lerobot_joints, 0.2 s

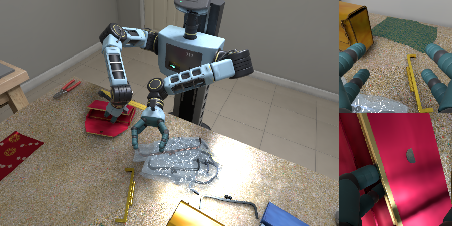R joints 117 9 -130 72 -60 98 43, 492 -161 29, -22 -45 -86, -97 -1 25, 80, tips 18 -5 127, 19 92 115, -19 92 115, -19 -17 129. L joints 124 17 -125 92 -132 74 18, 670 136 177, 89 35 -31, 36 -93 0, 70, tips 19 43 131, 19 -43 131, -19 -43 131, -19 43 131. Torso joints 476. Camera 1048 374 738, -67 -30 -68, -46 89 5
{"right_j1.pos": 116.8, "right_j2.pos": 8.7, "right_j3.pos": -130.0, "right_j4.pos": 71.7, "right_j5.pos": -60.0, "right_j6.pos": 98.0, "right_j7.pos": 43.1, "right_grip.pos": 72, "right_thumb_x.pos": 18.3, "right_thumb_y.pos": -4.5, "right_thumb_z.pos": 126.5, "right_index_x.pos": 18.6, "right_index_y.pos": 91.8, "right_index_z.pos": 115.3, "right_middle_x.pos": -18.6, "right_middle_y.pos": 92.3, "right_middle_z.pos": 115.1, "right_ring_x.pos": -18.6, "right_ring_y.pos": -17.2, "right_ring_z.pos": 129.1, "left_j1.pos": 123.9, "left_j2.pos": 16.7, "left_j3.pos": -125.0, "left_j4.pos": 91.9, "left_j5.pos": -132.4, "left_j6.pos": 74.5, "left_j7.pos": 17.6, "left_grip.pos": 62, "left_thumb_x.pos": 18.6, "left_thumb_y.pos": 43.0, "left_thumb_z.pos": 131.2, "left_index_x.pos": 18.6, "left_index_y.pos": -43.0, "left_index_z.pos": 131.2, "left_middle_x.pos": -18.6, "left_middle_y.pos": -42.8, "left_middle_z.pos": 130.7, "left_ring_x.pos": -18.6, "left_ring_y.pos": 43.2, "left_ring_z.pos": 131.0, "t1.pos": 476.2}

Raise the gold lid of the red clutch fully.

{"right_j1.pos": 116.1, "right_j2.pos": 8.5, "right_j3.pos": -130.3, "right_j4.pos": 71.2, "right_j5.pos": -60.1, "right_j6.pos": 98.1, "right_j7.pos": 42.7, "right_grip.pos": 76, "right_thumb_x.pos": 18.3, "right_thumb_y.pos": -9.6, "right_thumb_z.pos": 127.3, "right_index_x.pos": 18.6, "right_index_y.pos": 91.8, "right_index_z.pos": 115.4, "right_middle_x.pos": -18.6, "right_middle_y.pos": 91.6, "right_middle_z.pos": 115.0, "right_ring_x.pos": -18.6, "right_ring_y.pos": -35.0, "right_ring_z.pos": 132.3, "left_j1.pos": 123.8, "left_j2.pos": 16.6, "left_j3.pos": -124.9, "left_j4.pos": 91.5, "left_j5.pos": -132.4, "left_j6.pos": 74.3, "left_j7.pos": 17.4, "left_grip.pos": 62, "left_thumb_x.pos": 18.6, "left_thumb_y.pos": 43.2, "left_thumb_z.pos": 131.2, "left_index_x.pos": 18.6, "left_index_y.pos": -42.7, "left_index_z.pos": 131.2, "left_middle_x.pos": -18.6, "left_middle_y.pos": -43.1, "left_middle_z.pos": 130.7, "left_ring_x.pos": -18.6, "left_ring_y.pos": 43.2, "left_ring_z.pos": 131.5, "t1.pos": 475.7}
